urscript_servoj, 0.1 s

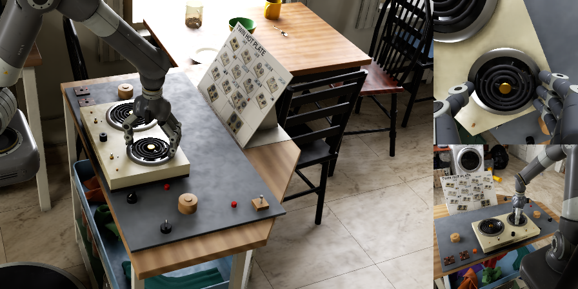R joints 30 19 26 120 -26 50 26, 505 -55 965, 0 0 -100, 82 -58 0, 115, tips 0 -70 176, 30 67 178, 0 68 178, -30 67 178. Torso joints 764. Base. Camera -41 -1405 2050, 40 70 -59, 89 -45 8
servoj([0.5235, 0.3359, 0.4543, 2.1001, -0.4454, 0.8701, 0.4536])
rq_move(63)
set_thumb([0.000, -0.070, 0.176])
set_index([0.030, 0.067, 0.178])
set_middle([0.000, 0.068, 0.178])
set_ring([-0.030, 0.067, 0.178])
set_torso([0.764])
set_base([0.000, 0.000, 0.0000])

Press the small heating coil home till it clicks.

servoj([0.5275, 0.3266, 0.4568, 2.1002, -0.4416, 0.8798, 0.4443])
rq_move(64)
set_index([0.030, 0.068, 0.178])
set_middle([0.000, 0.067, 0.178])
